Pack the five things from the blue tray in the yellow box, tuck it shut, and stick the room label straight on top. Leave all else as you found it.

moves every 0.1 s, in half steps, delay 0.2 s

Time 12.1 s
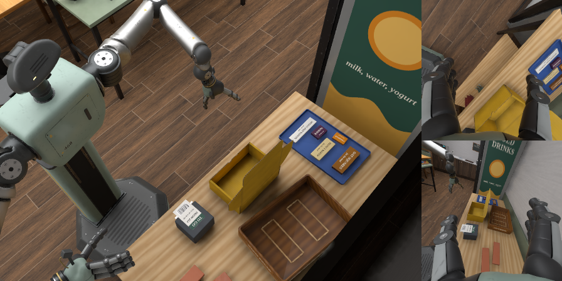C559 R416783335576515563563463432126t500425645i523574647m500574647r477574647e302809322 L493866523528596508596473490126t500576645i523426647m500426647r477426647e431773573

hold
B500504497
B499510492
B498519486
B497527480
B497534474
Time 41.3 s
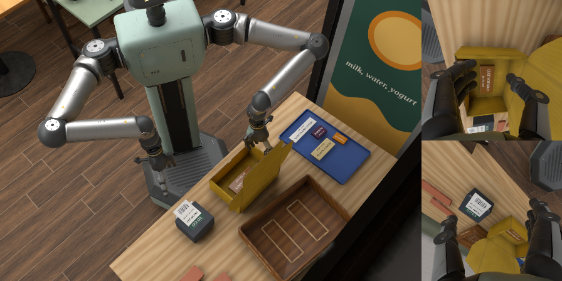C559 R438861426517595474500526596126t500425645i523574647m500574647r477574647e360769425 L534877468509599486570483431053t500536645i523465647m500465647r477465647e582780519

L575500571499498487500i500499500m500499500r500499500
L576500570499498490500i500499501
L576504567501498491500
L577510565
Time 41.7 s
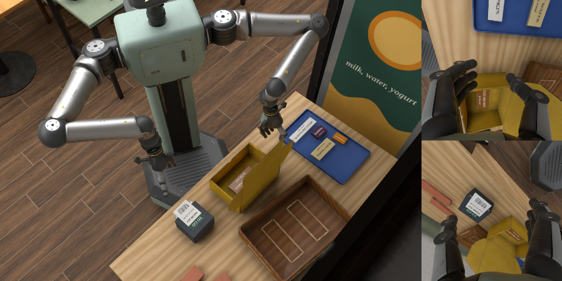C559 R438861426517595474500526596126t500425645i523574647m500574647r477574647e360769425 L552878483517597485569477431053t500536645i523465646m500465646r477465646e584779544

L574526559503500499500
L571540552507500504500
L567550544511498509500
L561552535511498512500
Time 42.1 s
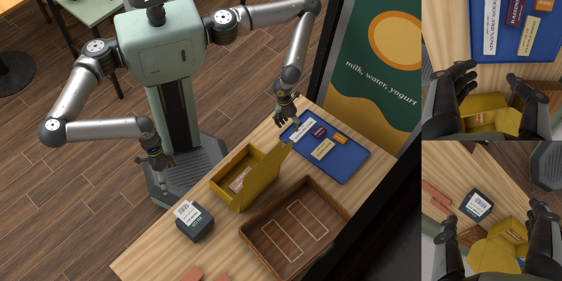C559 R438861426517595474500526596126t500425645i523574647m500574647r477574647e360769425 L569881497521597486569476431053t500536645i523464647m500465646r477465646e580777568

L544542524509500508500
L525526517506500506500
L511510509
hold
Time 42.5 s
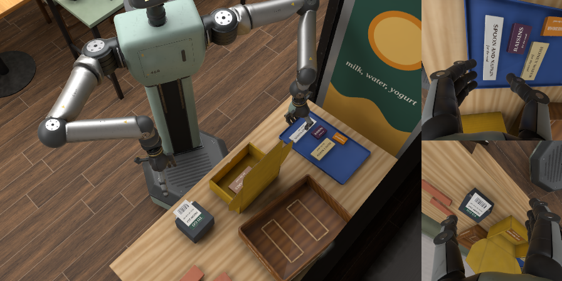C559 R438861426517595474500526596126t500425645i523574647m500574647r477574647e360769425 L582892505513599494570486430054t500536645i523464647m500465646r477465646e580777570

hold
hold
hold
hold
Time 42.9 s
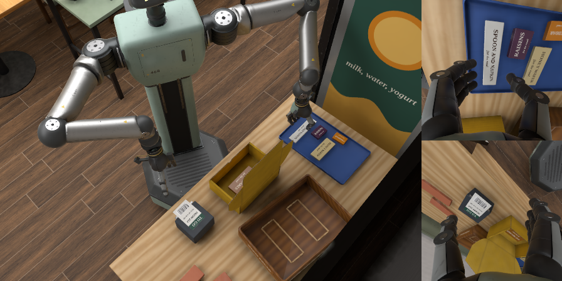C559 R438861426517595474500526596126t500425645i523574647m500574647r477574647e360769425 L583893507512599495571488430054t500536645i523464647m500465646r477465646e580777570

L499504502501500503500
L502512501503500507500
L504526501507502512500
L508536503506502516500
L506540502506500513500
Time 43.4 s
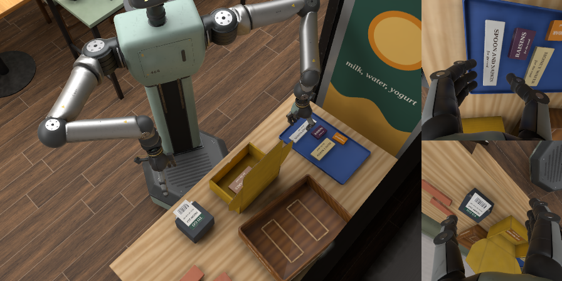C559 R438861426517595474500526596126t500425645i523574647m500574647r477574647e360769425 L584895506510599496571490430054t500536645i523464647m500465646r477465646e580777568

L503538502503500509500
L499528502
L499516502
L499506502
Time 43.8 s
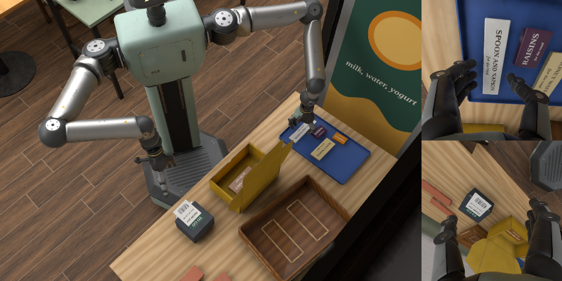C559 R438861426517595474500526596126t500425645i523574647m500574647r477574647e360769425 L585904507500600500571501430054t500536645i523464647m500465646r477465646e582780561

L497500501500500500500
hold
hold
hold
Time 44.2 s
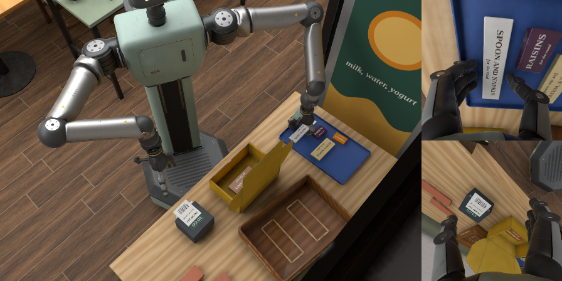C559 R438861426517595474500526596126t500425645i523574647m500574647r477574647e360769425 L585906507499600501571501429054t500536645i523464647m500465646r477465646e583780559

L499498502
hold
L499500502
L497504501
L497504501
L499504502
L499498502
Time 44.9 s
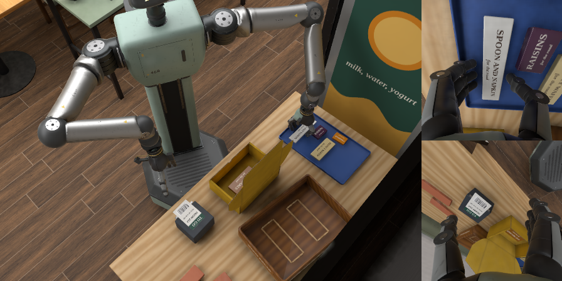C559 R438861426517595474500526596126t500425645i523574647m500574647r477574647e360769425 L585907507499600501571501429054t500536645i523465647m500465646r477465646e583781558

Li500501500
hold
hold
hold
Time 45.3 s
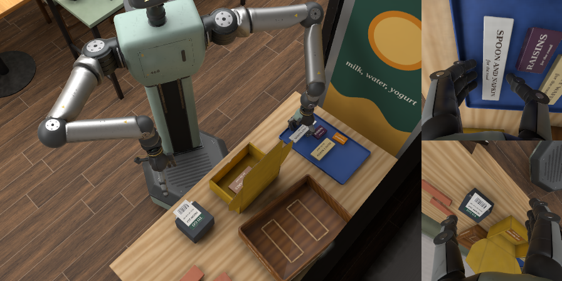C559 R438861426517595474500526596126t500425645i523574647m500574647r477574647e360769425 L585907507499600501571501429054t500536645i523465647m500465646r477465646e583781558

hold
L497498501
L498500499t500498500i500502500m500501500r500501500
Lt500495500i500505500m500505500r500505500
Lt500492500i500509500m500508500r500508500
L497500501t500489500i500512500m500511500r500511500
Lt500495500i500504500m500502500r500502500
Lt500495499i500502500m500501500r500501500
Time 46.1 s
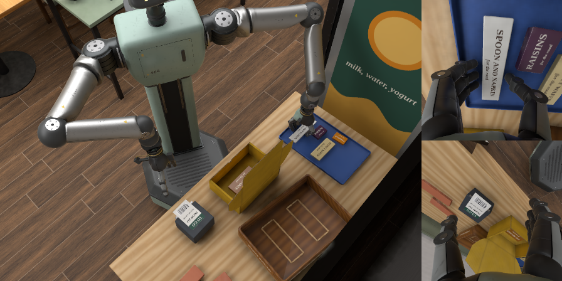C559 R438861426517595474500526596126t500425645i523574647m500574647r477574647e360769425 L585907507499600501571501430045t500533645i523468647m500470646r477470646e583781558

Lt500493498i500502499m500502499r500502499
Li500503499
Lm500504500r500504500
L497492501i500503500
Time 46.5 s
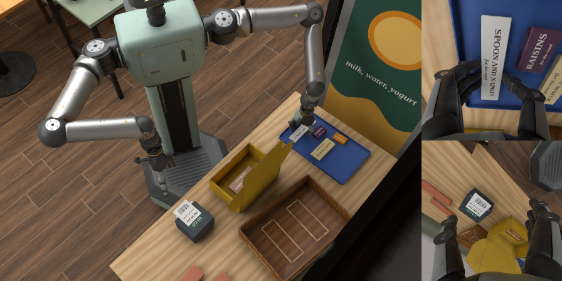C559 R438861426517595474500526596126t500425645i523574647m500574647r477574647e360769425 L585907507499600501571501430037t500528644i523472646m500473646r477473646e583781558

L497482501499500497500
L499466502497500493500t500495499
L498452503497500491500t500494499r500504499
L496450502495500489500
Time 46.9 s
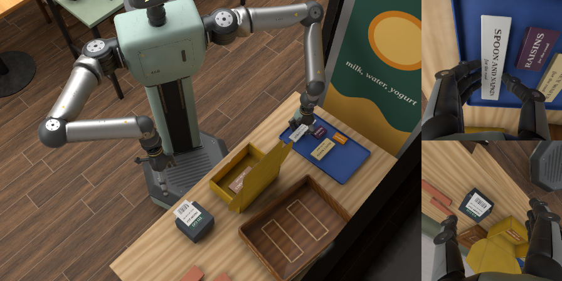C559 R438861426517595474500526596126t500425645i523574647m500574647r477574647e360769425 L585905506500600500571500430036t500527644i523473646m500473647r477474647e583780559

L496462502495500489500
L497478501
hold
hold
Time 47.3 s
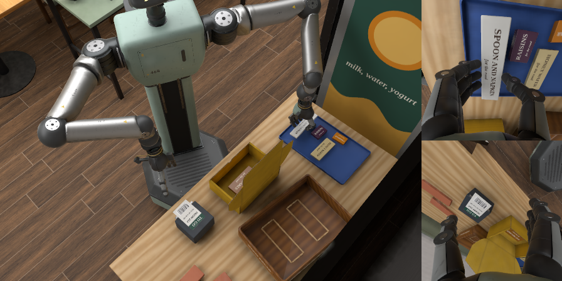C559 R438861426517595474500526596126t500425645i523574647m500574647r477574647e360769425 L585896507508600497571492430036t500527644i523473646m500473647r477474647e581777567

hold
L486484496498500496500
L469468489494500491500
L449450478490502486500
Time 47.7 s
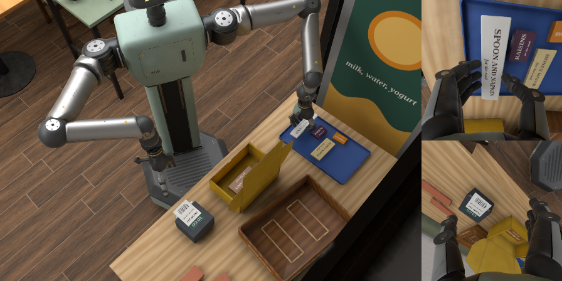C559 R438861426517595474500526596126t500425645i523574647m500574647r477574647e360769425 L585896506508600497571492430036t500527644i523473646m500473647r477474647e581777567

L435436468488502482500
L426436460487500484500
L423448453491500489500
L421466442495500497500
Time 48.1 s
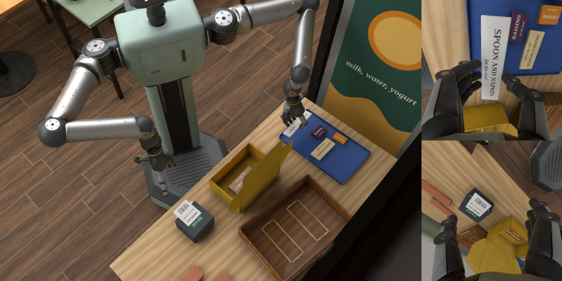C559 R438861426517595474500526596126t500425645i523574647m500574647r477574647e360769425 L573884500519598489568479430036t500527644i523473647m500473647r477474647e580776570

L421480435496500502500
L418490431498502506500
L417496430501502510500e507514375
L415498429502500511500e498508369
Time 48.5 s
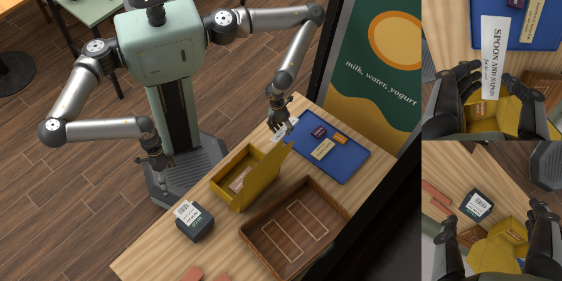C559 R438861426517595474500526596126t500425645i523574647m500574647r477574647e360769425 L556878487520597484568475431036t500527644i523473647m500473647r477474647e583779555

L413496428502500511500
L413498428499502512500
L415500429499502512500m500504499e470498389
L418502429502500511500e464490387
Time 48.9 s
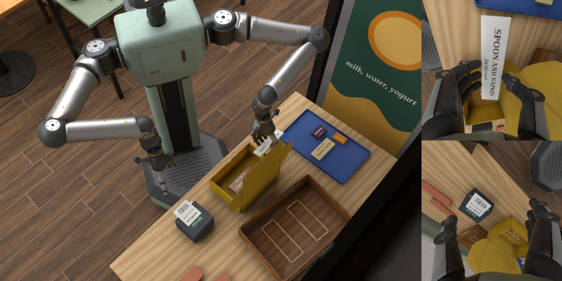C559 R438861426517595474500526596126t500425645i523574647m500574647r477574647e360769425 L538877471512598485569481430036t500527644i523473647m500473647r477474647e583782527

L423506427505500511500e456502396
L428526428512502511500e448518401
L440544431518500509500e441526405
L456560444517500507500e442530421
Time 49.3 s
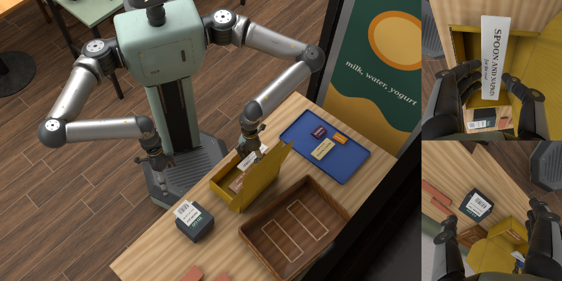C559 R438861426517595474500526596126t500425645i523574647m500574647r477574647e360769425 L521879455504599488570489430036t500527644i523473647m500474647r477474647e576782504

L469572463514500504500
L484572480
L497568498502500501500
L502546504
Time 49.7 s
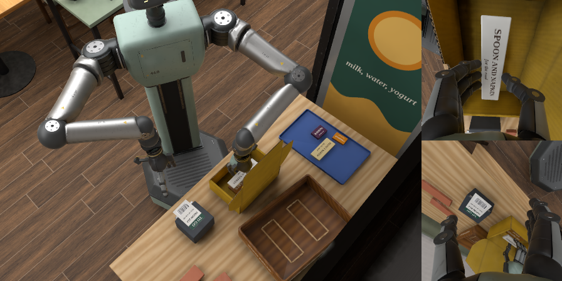C559 R438862426517595474500526596126t500425645i523574647m500574647r477574647e360769425 L512894443500600501571501429036t500527645i523473647m500474647r477474647e564789486

L501522503t500496499m500503499r500503499
L499508502t500499500i500501500m500501500r500501500
Lt500501500i500499500m500499500r500499500
L499498502
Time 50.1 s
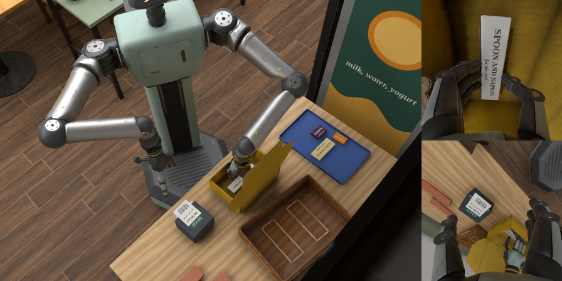C559 R438861426517595474500526596126t500425645i523574647m500574647r477574647e360769425 L512903443499600501570501429036t500527645i523473646m500474646r477474646e561795485

Lt500501500i500498500m500499500r500499500
Lt500501500m500498500r500499500
Lt500503500i500496500m500497500r500497500
Lt500504500m500495500r500495500
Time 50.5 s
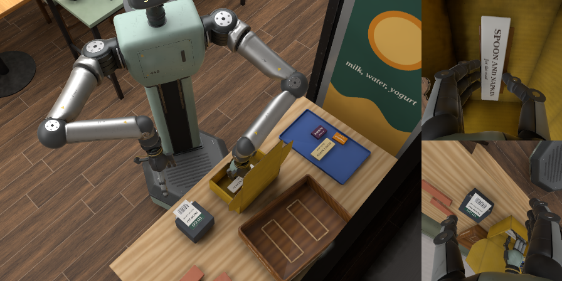C559 R438861426517595474500526596126t500425645i523574647m500574647r477574647e360769425 L512903443499600501570501429039t500529645i523472647m500472647r477473647e561795485

Lt500504500
Lt500503500
Li500499500m500499500
hold
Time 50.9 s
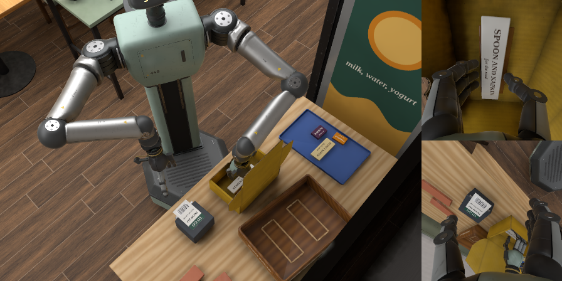C559 R438861426517595474500526596126t500425645i523574647m500574647r477574647e360769425 L512903443499600501570501429047t500533645i523468647m500468647r477468647e561795485

Lt500501500
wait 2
L499480502
L501458503498500499500
L504432508496500499500
L511414519494500498500t500502500i500498500m500498500r500498500
L524416540488500497500t500506500i500495500m500495500r500495500
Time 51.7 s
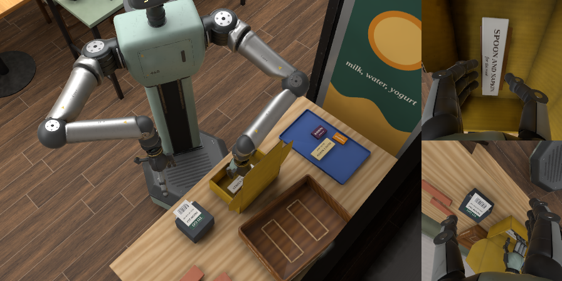C559 R438861426517595474500526596126t500425645i523574647m500574647r477574647e360769425 L512899443500600501570501429048t500534645i523468647m500468647r477468647e562793485

L537428556482496495500t500509500i500491500m500492500r500491500
L549450564483488493500t500511500i500489500m500489500r500489500e550472576
L554470560487480494500t500512500i500489500m500489500r500489500e541480573
L554486555491470496500e536486572
